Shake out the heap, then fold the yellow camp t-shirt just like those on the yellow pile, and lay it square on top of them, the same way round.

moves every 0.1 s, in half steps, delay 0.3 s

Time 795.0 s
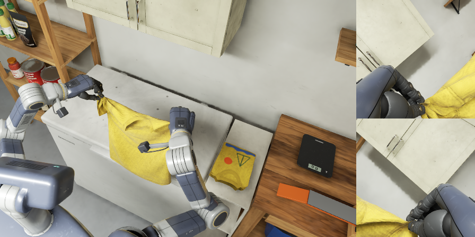C550 R511681395502582557503442582000t513542624i522551626m502549625r487547621l473549609e542724336 L440693432541585534436553445000t515462626i521448626m505448625r487453622l472451609e354724411

hold
hold
L501500502
hold
hold
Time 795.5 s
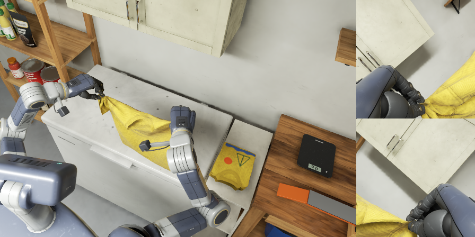C550 R511681395502582557502443582000t513542624i522551626m502549625r487547621l473549609e542724336 L440693433541585534436553445000t515463626i521448626m505448625r487453622l472451609e354724412

hold
hold
hold
hold
hold
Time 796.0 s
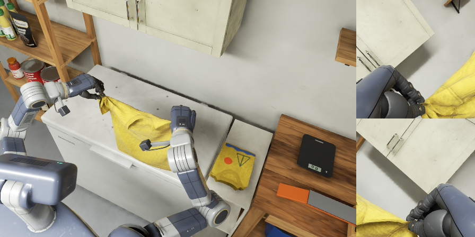C550 R511681396502582557503443582000t513542624i522551626m502549625r487547621l473549609e542724336 L440693433541585534435553445000t515463626i521448626m505448625r487453622l472451609e354724412

hold
hold
hold
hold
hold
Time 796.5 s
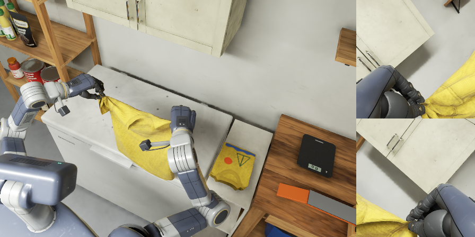C550 R511681396502582557503443582000t513542624i522551626m502549625r487547621l473549609e542724336 L440693433541585534435553445000t515462626i521448626m505448625r487453622l472451609e354724412

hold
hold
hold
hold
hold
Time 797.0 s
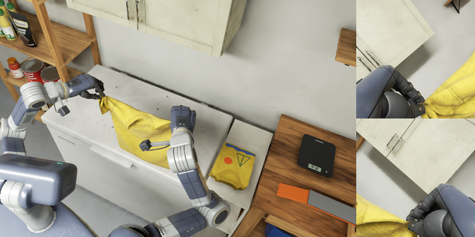C550 R511681396502582557503443582000t513542624i522551626m502549625r487547621l473549609e542724336 L440693433541585534435553445000t515463626i521448626m505448625r487453622l472451609e354724412

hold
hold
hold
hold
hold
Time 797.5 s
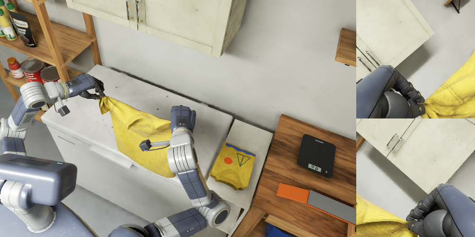C550 R511681396502582557503443582000t513542624i522551626m502549625r487547621l473549609e542724336 L440693433541585534435553445000t515463626i521448626m505448625r487453622l472451609e354724412

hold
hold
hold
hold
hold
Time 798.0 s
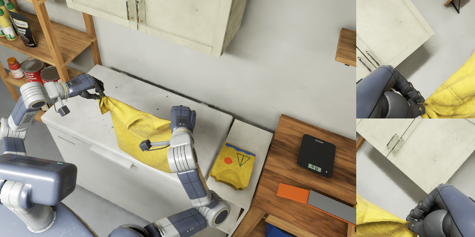C550 R511681396502582557503443582000t513542624i522551626m502549625r487547621l473549609e542724336 L440693433541585534435553445000t515463626i521448626m505448625r487453622l472451609e354724412

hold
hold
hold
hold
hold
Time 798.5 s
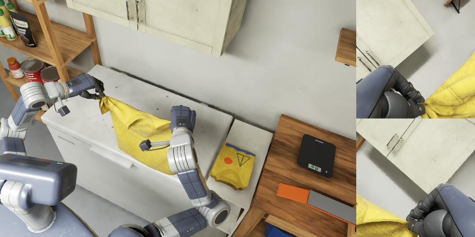C550 R511681396502582557503443582000t513542624i522551626m502549625r487547621l473549609e542724336 L440693433541585534435553445000t515463626i521448626m505448625r487453622l472451609e354724412

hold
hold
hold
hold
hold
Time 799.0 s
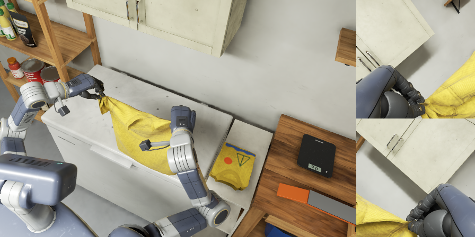C550 R511681396502582557503443582000t513542624i522551626m502549625r487547621l473549609e542724336 L440693433541585534435553445000t515462626i521448626m505448625r487453622l472451609e354724412

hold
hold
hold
R500512496 L499512494
R502528492497500499500 L501528490499502503500
R503544489493500500500 L503544489498502504500
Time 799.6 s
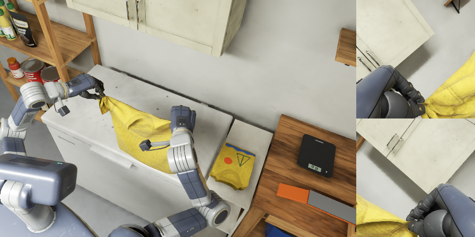C550 R511681396502582557503443582000t513542624i522551626m502549625r487547621l473549609e542724336 L440693433541585534435553445000t515462626i521448626m505448625r487453622l472451609e354724412

R502554487493498500500 L503554486496502505500
R504560488493498500500 L502560485496504505500
R504560488491498501500 L502562485496504505500
R503560486491498501500 L504560483496504505500e493544478
R503560486493500500500 L502560485496504505500e492540476
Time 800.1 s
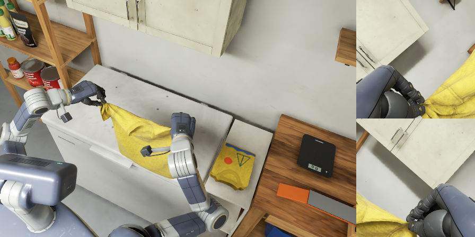C550 R511690394502584554502446584000t513542624i522551626m502549625r487547621l473549609e541731334 L440702431539586532433550445000t515463626i521448626m505448625r487453622l472451609e353731410

R503560486493500500500 L502562485497504507500e494544475
R503560489491498501500 L503562486e498546471
R503558489491498501500 L503560486498502504500
R504560488493500500500 L502560485496504505500
R504560488493500500500 L502560485496504505500
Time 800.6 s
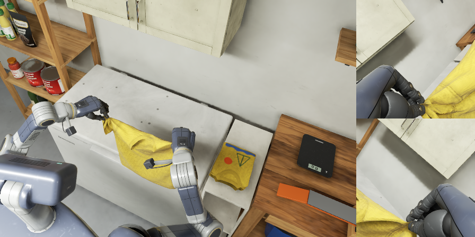C550 R513708391501588548501452588000t513542624i522551626m502549625r487547621l473549609e538746327 L441720428536589527429545446000t515463626i521448626m505448625r487453622l472451609e352744403

R503558486493498500500 L502560485496502505500
R503552489493498500500 L503554486496502505500
R501546490493500500500 L503546489498502504500e498528471
R502534492 L501534490499502503500
R501524494497500499500 L500524493499502503500
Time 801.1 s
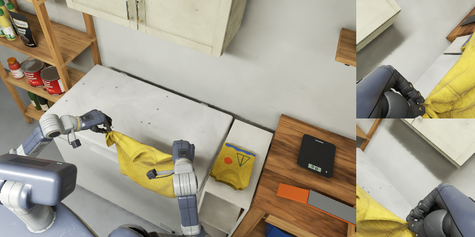C550 R514725388500591541500459591000t513542624i522551626m502549625r487547621l473549609e532760319 L442737424533592523426540446000t515463626i521448626m505448625r487453622l472451609e352757393

hold
R501502497 L499502498
hold
hold
R498498497
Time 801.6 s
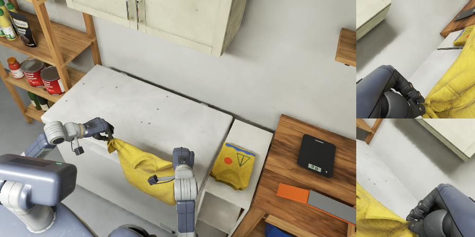C550 R514733386500593538500462593000t513542624i522551626m502549625r487547621l473549609e527766314 L443746422531593521424537447000t515463626i521448626m505448625r487453622l472451609e352762388

hold
hold
hold
hold
hold
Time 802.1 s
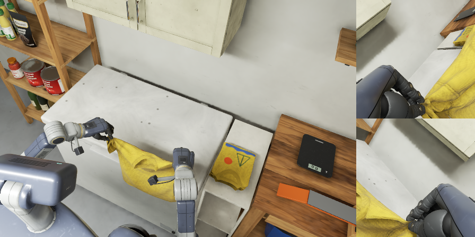C550 R514734386500593538500462593000t513542624i522551626m502549625r487547621l473549609e527766314 L443746422531593521424537447000t515463626i521448626m505448625r487453622l472451609e352762388

L497500499
hold
L499498498
hold
hold
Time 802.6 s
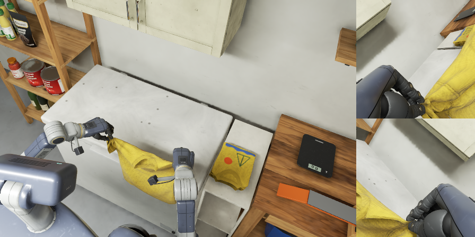C550 R514734386500593538500462593000t513542624i522551626m502549625r487547621l473549609e527766314 L442746422531593521424537447000t515463626i521448626m505448625r487453622l472451609e351762387

hold
hold
hold
hold
hold
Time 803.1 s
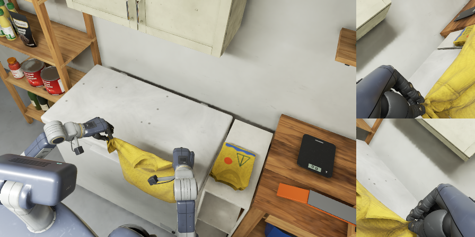C550 R514734386500593538500462593000t513542624i522551626m502549625r487547621l473549609e527766314 L442746422531593521424537447000t515463626i521448626m505448625r487453622l472451609e351762388

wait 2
B504500500
B513500500
B525500500
B537500500
B545500500
B550500500
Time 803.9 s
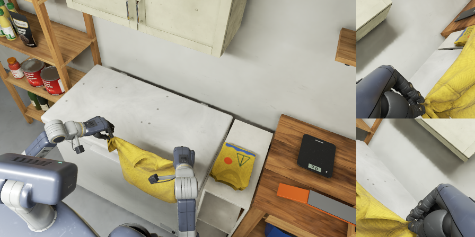C550 R515733388501592538500462592000t513542624i522551626m502549625r487547621l473549609e528766316 L444745424531593522424538447000t515463626i521448626m505448625r487453622l472451609e352762390

B551500501
B550500501
B545500500
B538500500
B529500500
